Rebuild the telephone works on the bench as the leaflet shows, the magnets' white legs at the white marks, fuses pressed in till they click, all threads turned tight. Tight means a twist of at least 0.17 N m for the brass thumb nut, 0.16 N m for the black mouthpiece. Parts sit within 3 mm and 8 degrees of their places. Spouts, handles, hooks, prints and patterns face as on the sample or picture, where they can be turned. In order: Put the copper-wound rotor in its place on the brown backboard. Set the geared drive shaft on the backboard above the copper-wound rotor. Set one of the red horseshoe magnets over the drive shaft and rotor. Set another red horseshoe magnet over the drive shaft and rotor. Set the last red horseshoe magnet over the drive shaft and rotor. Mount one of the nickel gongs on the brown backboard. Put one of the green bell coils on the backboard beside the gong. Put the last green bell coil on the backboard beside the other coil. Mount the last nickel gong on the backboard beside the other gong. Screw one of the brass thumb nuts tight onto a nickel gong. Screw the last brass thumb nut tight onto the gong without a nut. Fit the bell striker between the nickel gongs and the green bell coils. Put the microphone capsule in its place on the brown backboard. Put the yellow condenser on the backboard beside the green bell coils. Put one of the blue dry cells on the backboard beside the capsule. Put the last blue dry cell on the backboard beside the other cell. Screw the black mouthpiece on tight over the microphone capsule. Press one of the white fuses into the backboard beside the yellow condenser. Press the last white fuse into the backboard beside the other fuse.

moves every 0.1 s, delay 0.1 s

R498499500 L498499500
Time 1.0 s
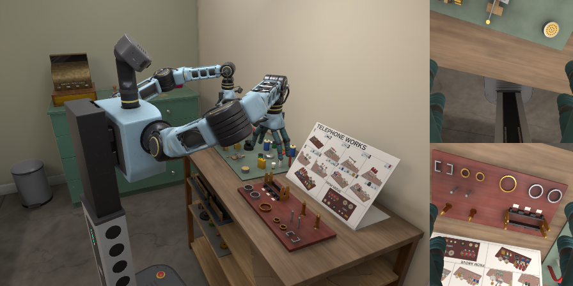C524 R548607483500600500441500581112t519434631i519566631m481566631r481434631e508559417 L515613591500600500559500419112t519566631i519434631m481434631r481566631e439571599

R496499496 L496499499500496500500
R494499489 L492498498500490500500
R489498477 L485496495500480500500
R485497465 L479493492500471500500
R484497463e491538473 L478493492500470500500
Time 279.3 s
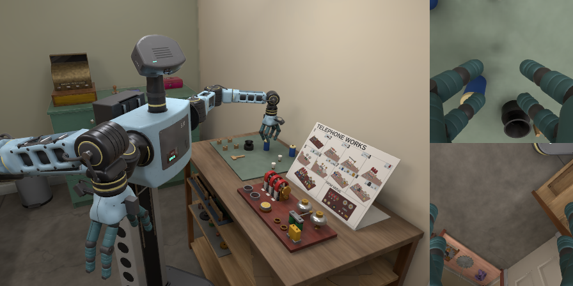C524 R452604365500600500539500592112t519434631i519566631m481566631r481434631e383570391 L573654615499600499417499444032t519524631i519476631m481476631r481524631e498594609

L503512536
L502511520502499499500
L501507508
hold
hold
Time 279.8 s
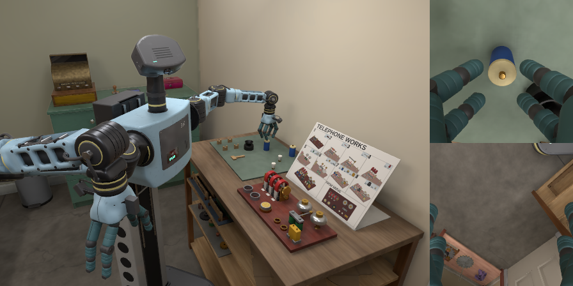C524 R452604365500600500539500592112t519434631i519566631m481566631r481434631e383570391 L574658630500600500419500442032t519524631i519476631m481476631r481524631e502593607

L499500500500500500500
hold
hold
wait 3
L499499498
hold
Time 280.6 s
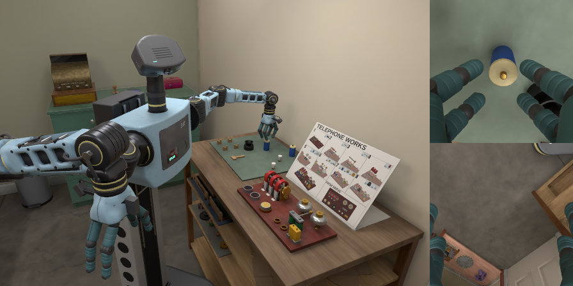C524 R452604365500600500539500592112t519434631i519566631m481566631r481434631e383570391 L574658631500600500419500442032t519524631i519476631m481476631r481524631e502593607

L499499498
hold
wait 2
L499501500
L498504500
L498510500
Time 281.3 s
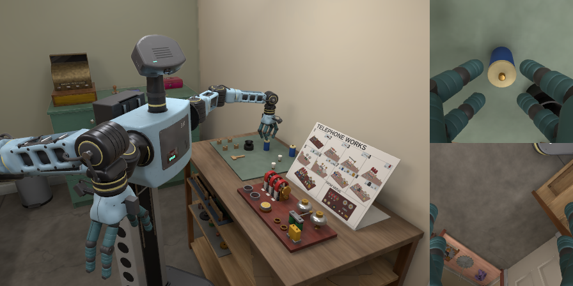C524 R452604365500600500539500592112t519434631i519566631m481566631r481434631e383570391 L574658630500600500419500442032t519524631i519476631m481476631r481524631e502593607

L499516500
L499520500
L499520500
L499513499
hold
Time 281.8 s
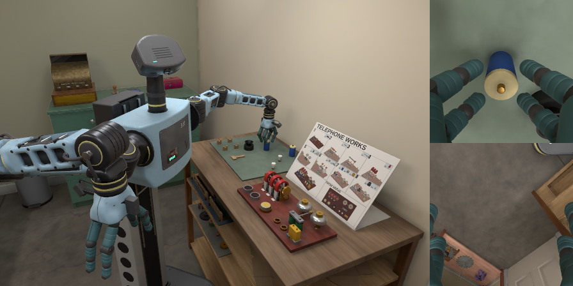C524 R452604365500600500539500592112t519434631i519566631m481566631r481434631e383570391 L574665630500600500419500442032t519524631i519476631m481476631r481524631e503594607

L499501500
Lt500495500i500506500m500505500r500494500
hold
Lt500495500
Lt500495500i500506500m500505500r500494500
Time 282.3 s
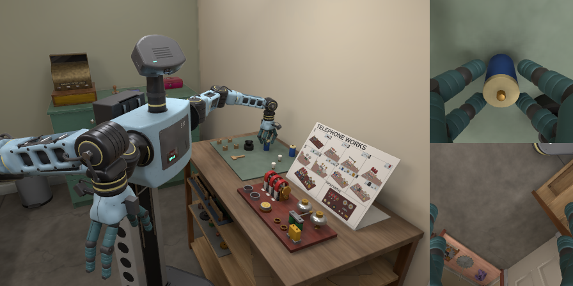C524 R452604365500600500539500592112t519434631i519566631m481566631r481434631e383570391 L574667630500600500419500442026t519521631i519479631m481479631r481521631e503594607

Lt500495500i500505500m500505500r500494500
Lt500495500i500505500r500494500
Lt500495500i500506500m500505500r500494500
Lt500495500i500506500m500505500r500497500
Lt500494500i500500499m500505500r500500499
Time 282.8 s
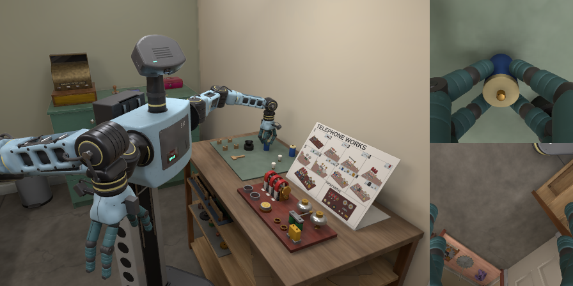C524 R452604365500600500539500592112t519434631i519566631m481566631r481434631e383570391 L574667630500600500419500442013t519514631i519486631m481484631r481514632e503594607

Lt500497499i500505498m500504499r500494498
Lt500495497i500510495m500508496r500488495
Lt500493496i500516493m500512494r500484493
Li500514494r500486494
hold
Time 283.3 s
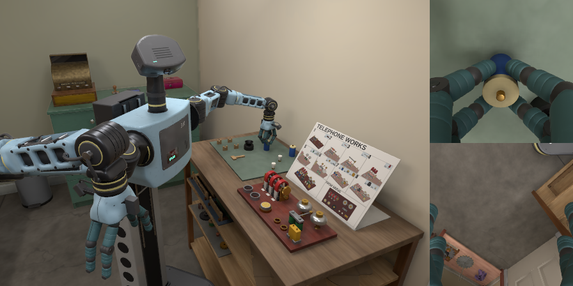C524 R452604365500600500539500592112t519434631i519566631m481566631r481434631e383570391 L574667630500600500419500442007t519511631i519488631m481487631r481512631e503594607

Li500512495
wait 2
L499492497
L498485493
L496477480e486502504
L493472468e482503507
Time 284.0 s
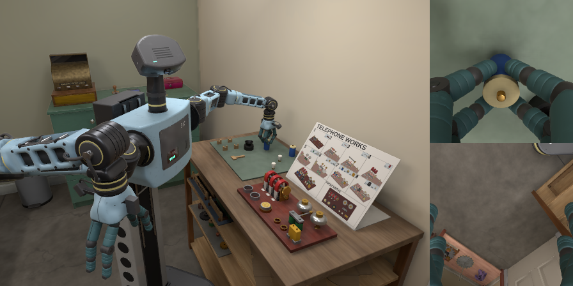C524 R453604365500600500539500592112t519434631i519566631m481566631r481434631e383570391 L574665629500600500419500442006t519511630i519488631m481488630r481511631e502594607

L491469458e481502507
L489468453e485502505
L490469452
L490474456
L492486466
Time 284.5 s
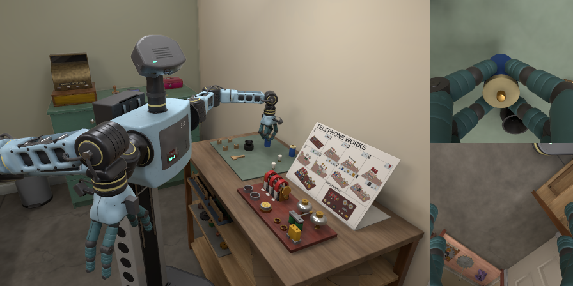C524 R452604365500600500539500592112t519434631i519566631m481566631r481434631e383570391 L571652612500600501419501442006t519511630i519488631m481488630r481511631e494595610

L494497477
L497502488
hold
hold
L499499499
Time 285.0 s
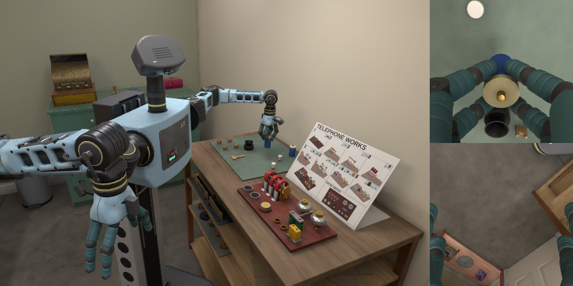C524 R452604365500600500539500592112t519434631i519566631m481566631r481434631e383570391 L569650602500600500419500442006t519511630i519488631m481488630r481511631e493594610

hold
B499501499
B493506490
B482516475
B470527460
B464533452
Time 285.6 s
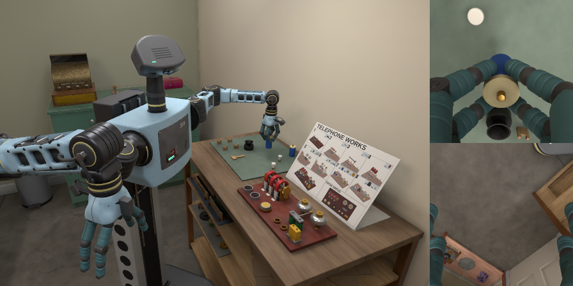C524 R447605367499600501542500591112t519434631i519566631m481566631r481434631e378570397 L571649600499600500417500445006t519511630i519488631m481488630r481511631e495594612

B466531453
B474524464
B486513481
hold
hold
